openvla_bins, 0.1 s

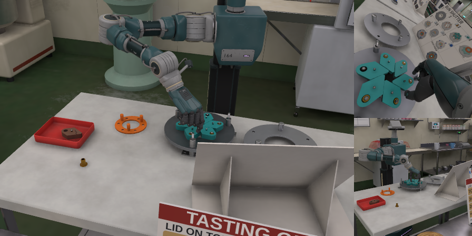R 45 25 1172, 0 83 55, 74 37 -56, 34, tips 15 13 124, 15 80 125, 6 44 74, -10 40 65, -22 40 58. Base. Camera 718, 2 -85 -52

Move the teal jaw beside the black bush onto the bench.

128 124 126 128 128 128 91 128 128 128 128 128 128 128 128 128 128 128 128 128 128 128 128 128 128
